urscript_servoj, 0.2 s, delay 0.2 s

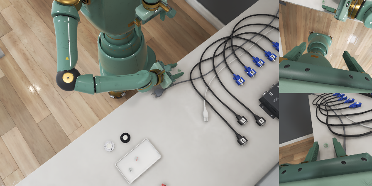R joints 78 41 -91 99 129 -29 129, 506 -11 882, 12 88 -46, 99 -13 -1, 42. L joints 140 5 -102 106 154 -88 117, 346 -43 1074, 0 0 -100, 0 -100 0, 110. Torso joints 269. Camera 780 -424 1844, -29 20 -94, 63 78 -3
servoj([1.3605, 0.7149, -1.5891, 1.7337, 2.2461, -0.5059, 2.2550]) # right
rq_move(157) # right
servoj([2.4498, 0.0835, -1.7748, 1.8464, 2.6792, -1.5405, 2.0457]) # left
rq_move(0) # left
set_torso([0.269])

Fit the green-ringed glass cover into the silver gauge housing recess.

servoj([1.3737, 0.9389, -1.5458, 1.8405, 2.2709, -0.5029, 2.2843]) # right
rq_move(124) # right
